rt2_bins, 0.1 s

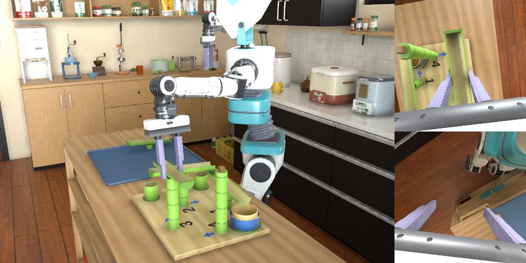R 299 -270 374, 0 0 -100, 0 100 0, 128. L 187 831 202, -11 13 -98, 78 63 -1, 43. Base. Camera -137 1858 656, 22 -93 -29, -97 -23 -1

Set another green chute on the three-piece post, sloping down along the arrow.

0 128 128 128 128 128 128 0 128 128 128 128 128 128 140 128 128 128
